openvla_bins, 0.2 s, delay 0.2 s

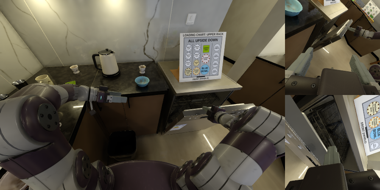R 436 92 660, -2 -24 97, 17 -96 -24, 0. L -115 11 517, 86 10 51, 47 24 -85, 94. Base. Head 0 43. Camera 1359, 0 -73 -68

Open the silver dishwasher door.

106 116 136 90 132 119 1 128 128 128 128 128 128 255 128 128 128 128 128
